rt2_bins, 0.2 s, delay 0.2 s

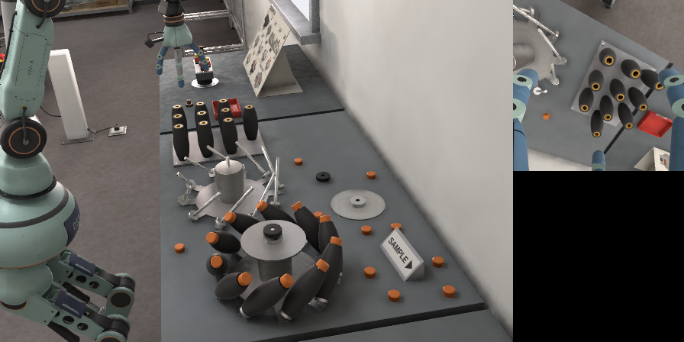R 406 204 309, 0 0 -100, 0 100 0, 142, tips 0 -82 147, 71 41 147, -71 41 147. Base. Camera 542 -1419 895, 3 86 -51, 99 -8 -7

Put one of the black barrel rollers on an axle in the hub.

0 126 129 117 128 128 132 32 128 137 128 121 123 128 135 123 128 128 128 128
